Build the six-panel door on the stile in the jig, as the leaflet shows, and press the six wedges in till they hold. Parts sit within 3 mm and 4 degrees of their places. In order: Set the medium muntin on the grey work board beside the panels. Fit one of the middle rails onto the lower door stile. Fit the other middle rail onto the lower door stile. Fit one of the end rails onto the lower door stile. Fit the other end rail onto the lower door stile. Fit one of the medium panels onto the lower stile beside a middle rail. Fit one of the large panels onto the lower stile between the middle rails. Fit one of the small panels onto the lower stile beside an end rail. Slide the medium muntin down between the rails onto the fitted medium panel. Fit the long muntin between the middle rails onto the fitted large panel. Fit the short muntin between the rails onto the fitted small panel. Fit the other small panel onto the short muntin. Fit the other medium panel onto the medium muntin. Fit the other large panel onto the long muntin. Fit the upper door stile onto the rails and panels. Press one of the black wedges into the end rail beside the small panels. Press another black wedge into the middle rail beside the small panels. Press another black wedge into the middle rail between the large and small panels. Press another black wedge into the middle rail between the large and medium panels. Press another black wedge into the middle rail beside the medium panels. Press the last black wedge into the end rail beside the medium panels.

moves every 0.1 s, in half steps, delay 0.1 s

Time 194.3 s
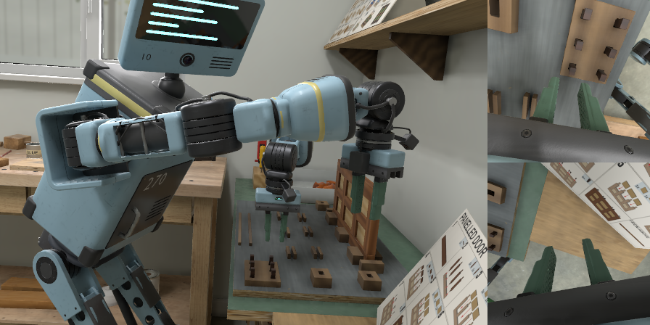C511 R563562456500600499556499417035e489522445 L528605526500600501400500501026e549533597

L500522500
hold
hold
L502500499
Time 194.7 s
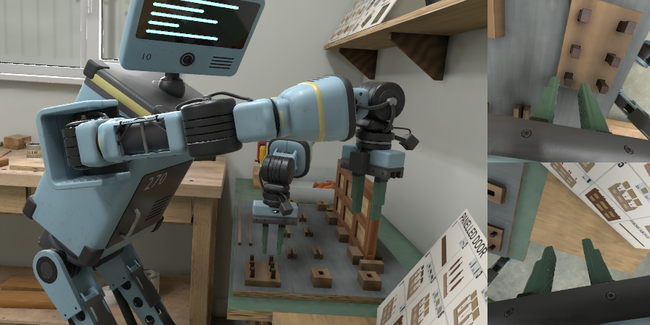C511 R563562456500600499556499417035e489522445 L527611525500600501400500501026e549537596

L502502499
L500510500
L500520500
L500522500
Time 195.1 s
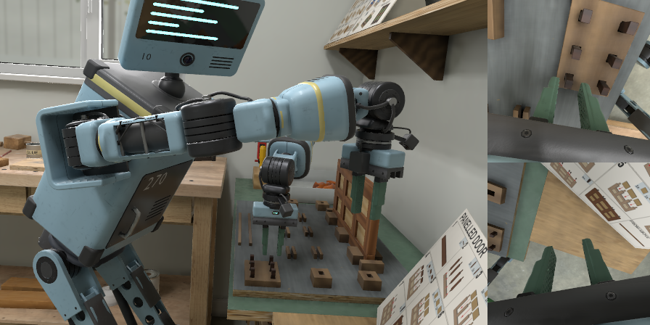C511 R563562456500600499556499417035e489522445 L527612525500600501400500501026e549537596

L500520500500500500474
L502514499
hold
L500502500
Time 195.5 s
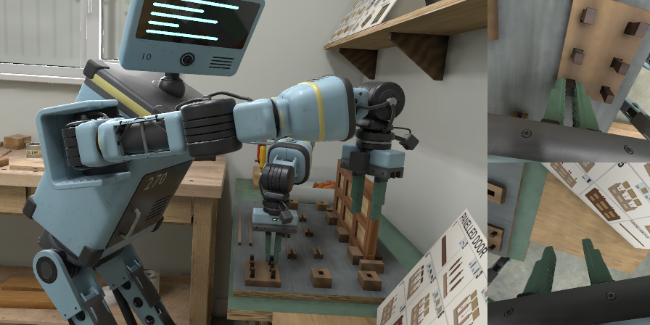C511 R563562456500600499556499417035e489522445 L527616525500600501400500501009e549540595

hold
hold
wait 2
L500498500
L500482500
